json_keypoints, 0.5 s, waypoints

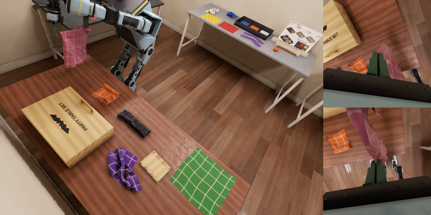R 458 42 351, 17 7 -98, 1 -100 -7, 2. L 670 46 357, 24 7 -97, -63 -75 -21, 2. Base. Camera 1092 1105 1005, -57 -30 -76, -64 75 19
{"right": {"points": [437.4, 33.4, 469.1, 458.2, 53.0, 352.0, 458.4, 31.2, 350.5]}, "left": {"points": [641.0, 37.6, 473.0, 663.0, 37.8, 354.5, 677.0, 54.4, 359.2]}, "base": [0.0, 0.0, 0.000]}

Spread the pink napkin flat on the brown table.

{"right": {"points": [438.2, 72.2, 461.9, 459.2, 103.5, 347.5, 459.8, 83.2, 344.0]}, "left": {"points": [644.1, 74.7, 467.6, 664.1, 88.7, 349.7, 676.4, 103.4, 355.2]}, "base": [0.0, -0.2, 0.000]}
